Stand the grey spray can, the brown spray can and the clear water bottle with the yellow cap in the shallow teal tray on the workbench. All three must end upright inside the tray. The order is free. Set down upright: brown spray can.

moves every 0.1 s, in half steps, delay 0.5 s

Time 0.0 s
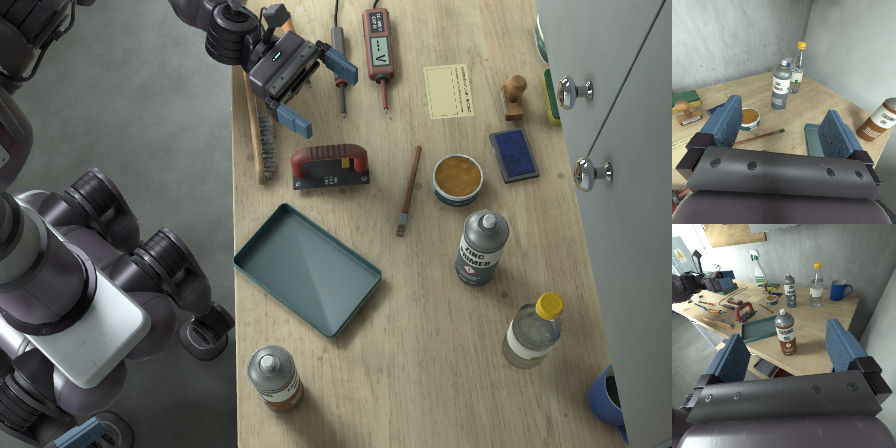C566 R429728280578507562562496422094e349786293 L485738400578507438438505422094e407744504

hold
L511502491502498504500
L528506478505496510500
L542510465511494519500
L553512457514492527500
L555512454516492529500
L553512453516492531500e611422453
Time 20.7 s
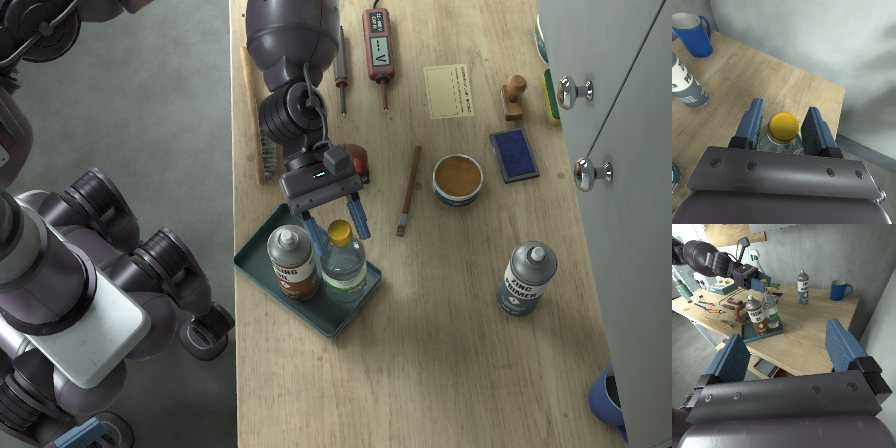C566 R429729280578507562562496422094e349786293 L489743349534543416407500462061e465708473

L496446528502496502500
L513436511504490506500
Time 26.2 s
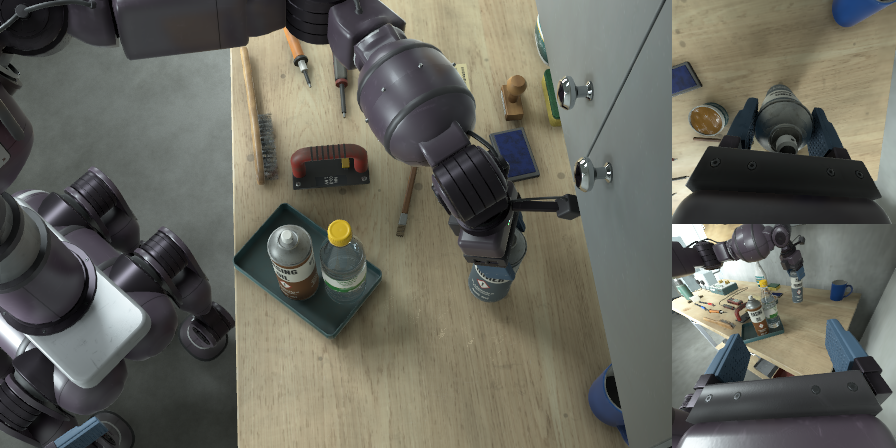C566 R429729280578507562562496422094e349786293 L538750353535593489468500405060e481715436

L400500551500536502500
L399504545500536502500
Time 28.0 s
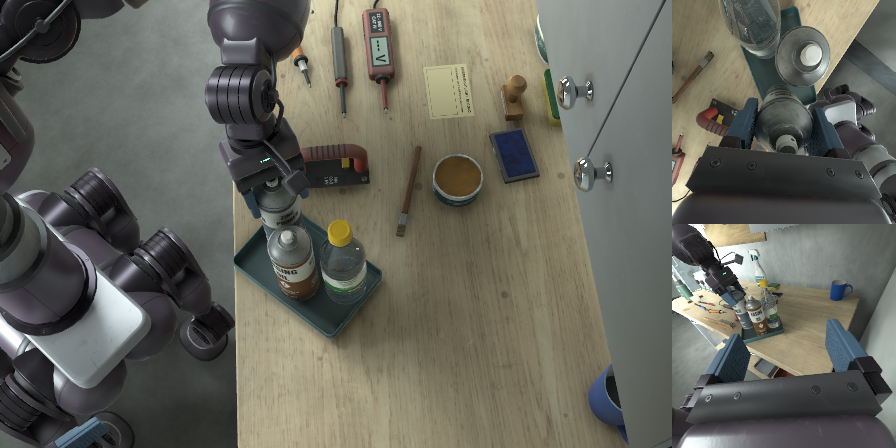C566 R429728280578507562562496422094e349786293 L465751371515593468409500458060e465697471

L500518500
L500514500500502500519
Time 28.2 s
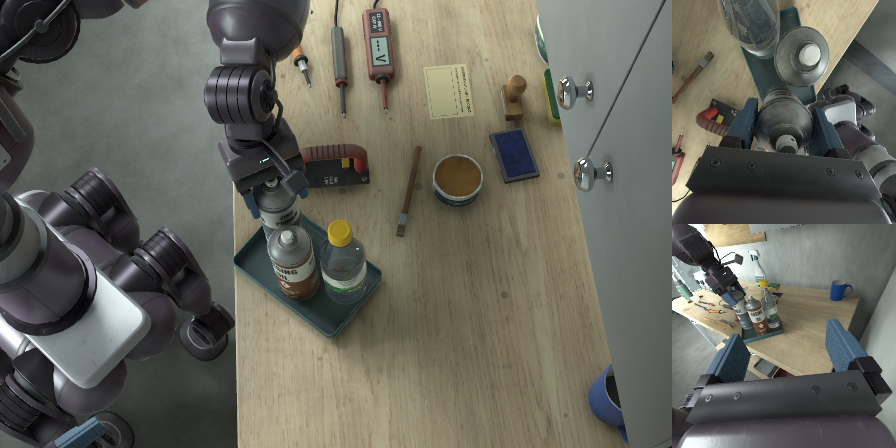C566 R429728280578507562562496422094e349786293 L465752371515593468409500458060e465698471

hold
hold
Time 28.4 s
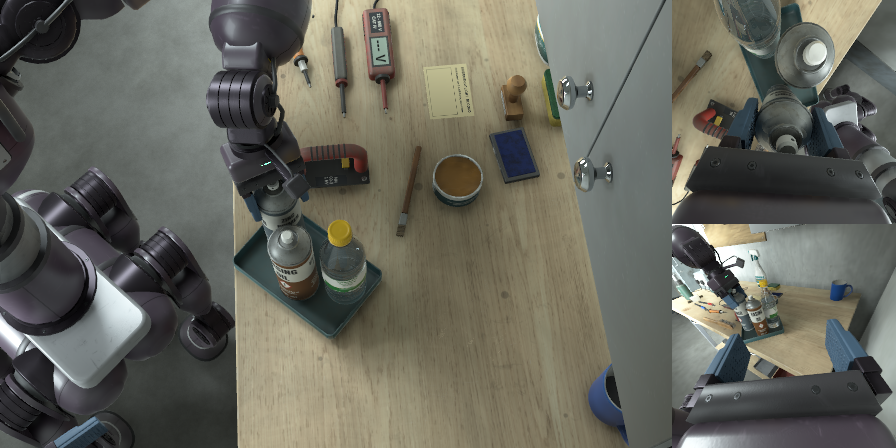C566 R429728280578507562562496422094e349786293 L466756371515594468409500458060e466700471

hold
hold
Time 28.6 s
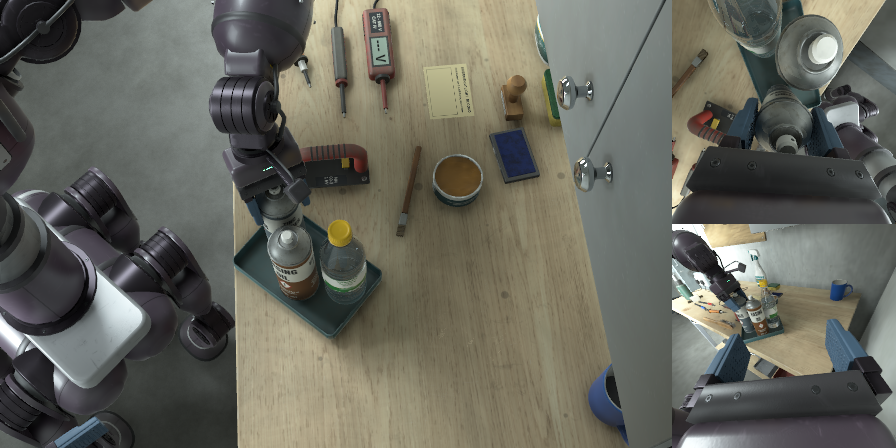C566 R429728280578507562562496422094e349786293 L466759371515593468409500458060e466702471

hold
hold
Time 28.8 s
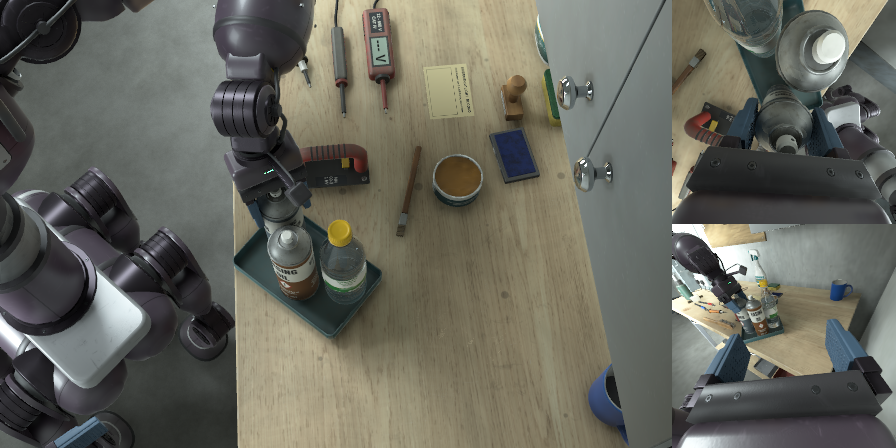C566 R429728280578507562562496422094e349786293 L466760371515593467409500459060e466702471

hold
L495478508
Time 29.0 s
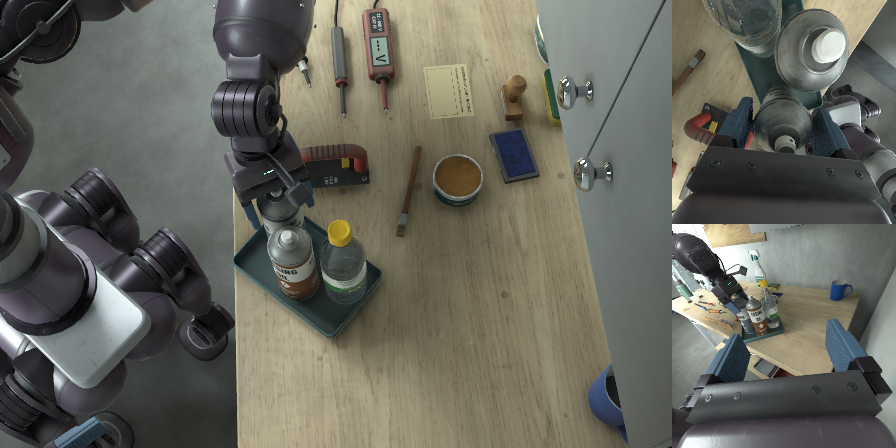C566 R429729280578507562562496422094e349786293 L466760371515593468409500459079e466702471

L493454516
L491430521
L490416523
L493416520
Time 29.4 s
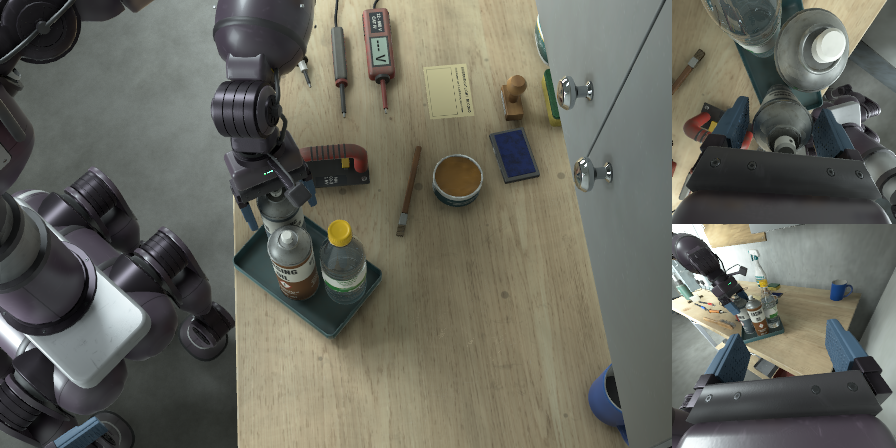C566 R429728280578507562562496422094e349786293 L466760371515593468409500459079e466702471

L493426516
L495444510
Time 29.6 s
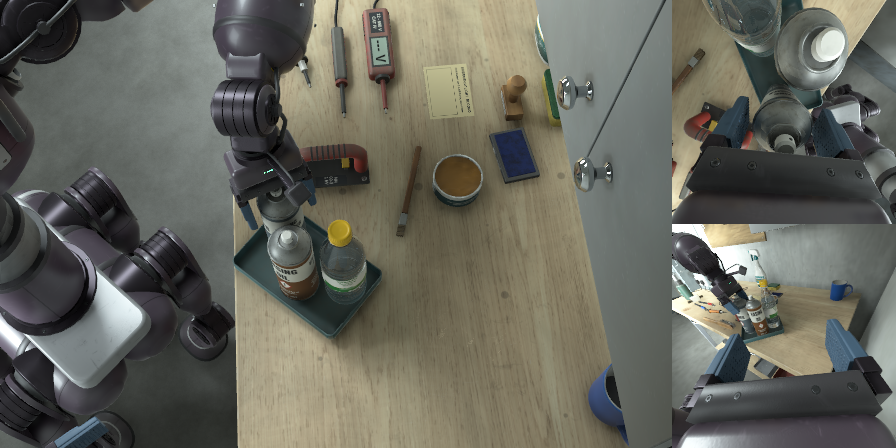C566 R429729280578507562562496422094e349786293 L465757372515593468409500459079e464697473

L498462506
L500480502
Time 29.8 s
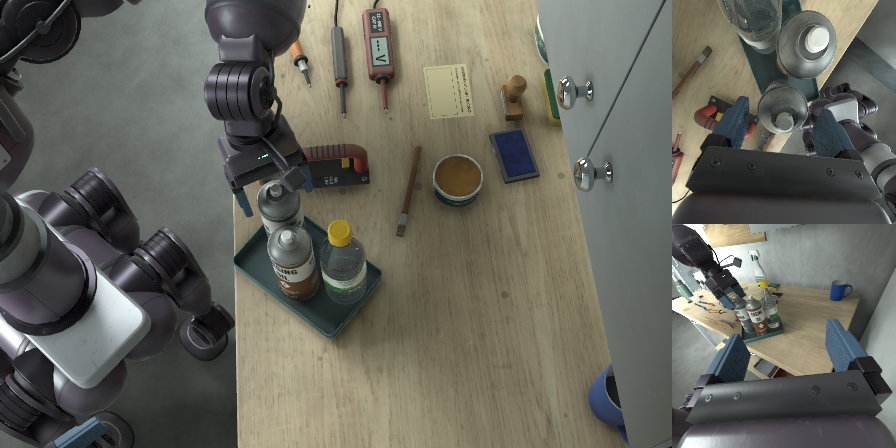C566 R429728280578507562562496422094e349786293 L464748375515593468409500459079e460688475

hold
hold
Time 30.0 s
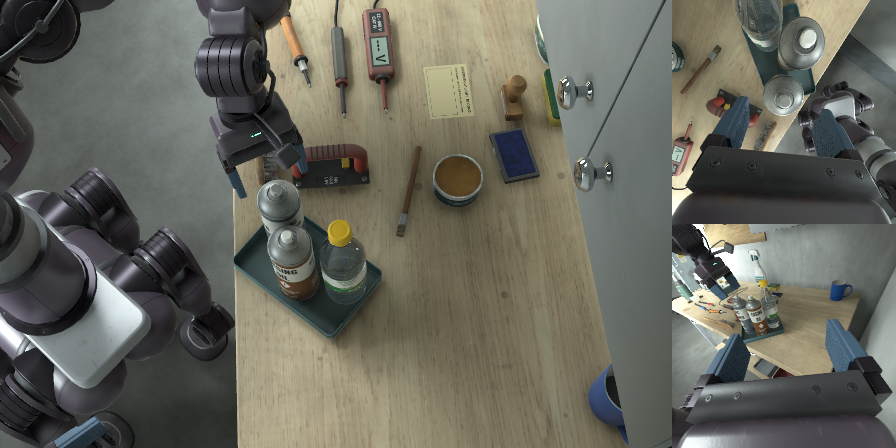C566 R429728280578507562562496422094e349786293 L463740377515593468409501459079e456680477

hold
hold
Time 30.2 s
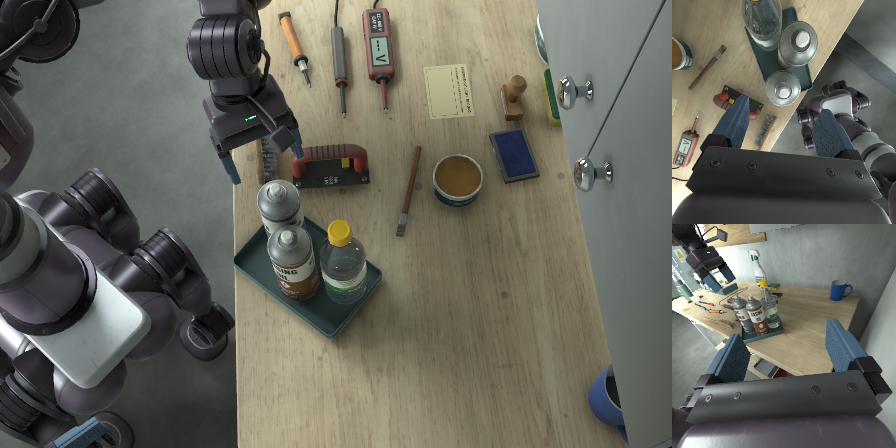C566 R429728280578507562562496422094e349786293 L463734378515594468409500459079e454676478

hold
hold
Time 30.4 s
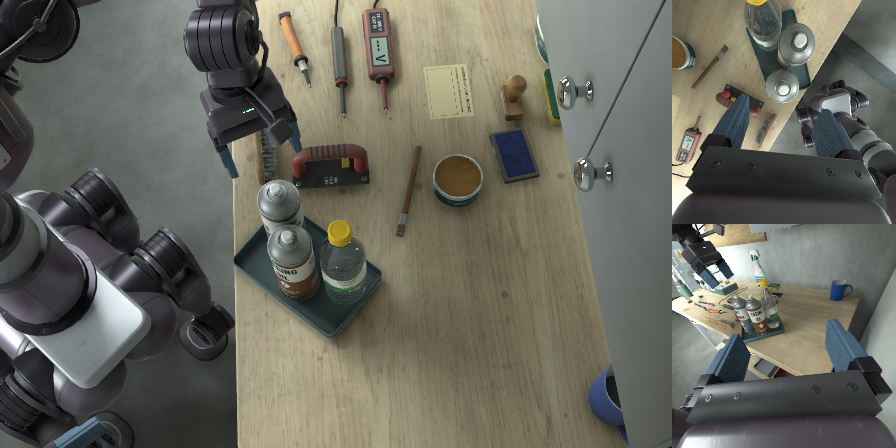C566 R429729280578507562562496422094e349786293 L462732378515594468409500459079e453676478

hold
hold
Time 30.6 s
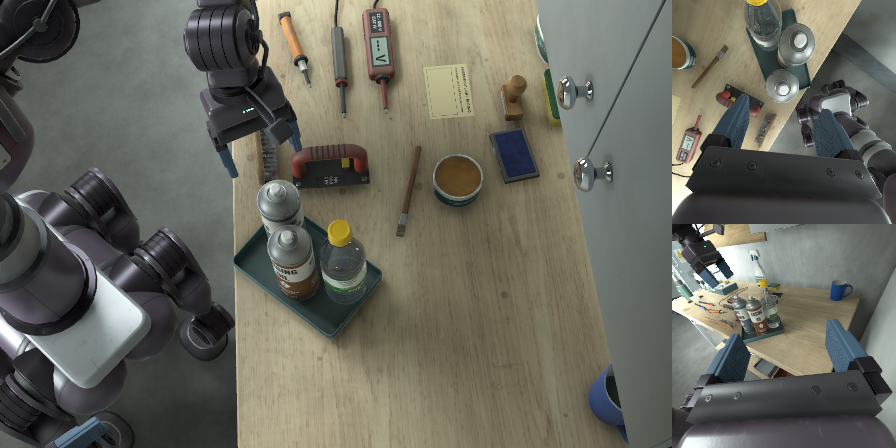C566 R429728280578507562562496422094e349786293 L463732378515594468409500459079e453676478

hold
hold
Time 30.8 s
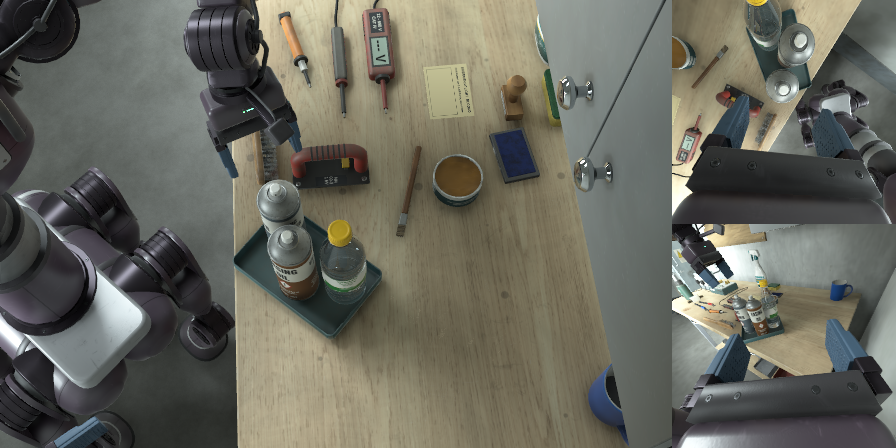C566 R429728280578507562562496422094e349786293 L463732378515594468409500459079e453676478

hold
hold
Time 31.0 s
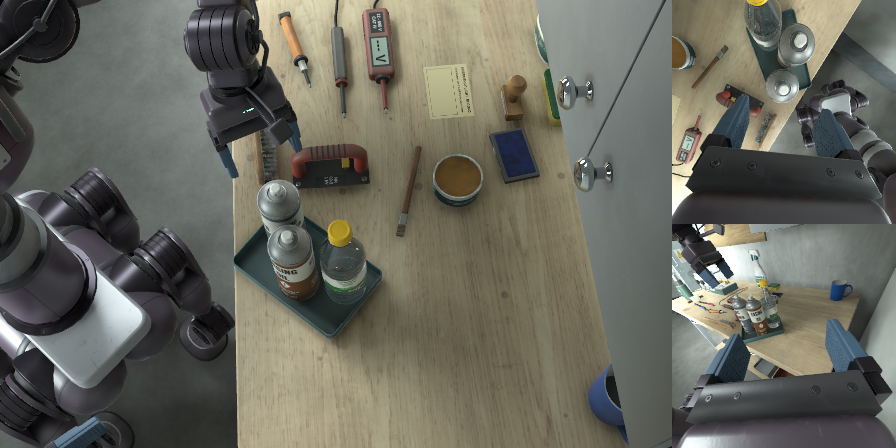C566 R429728280578507562562496422094e349786293 L463732378515594468409500459079e453676478

hold
hold
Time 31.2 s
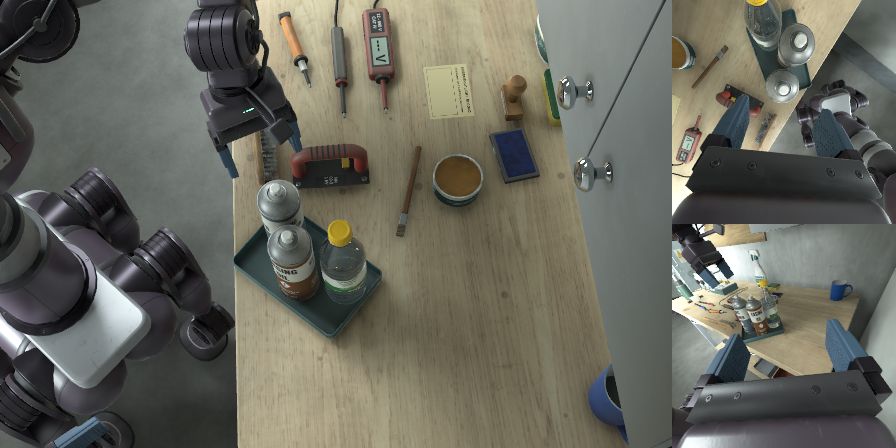C566 R429728280578507562562496422094e349786293 L463732378515594468409500459079e453676478

done
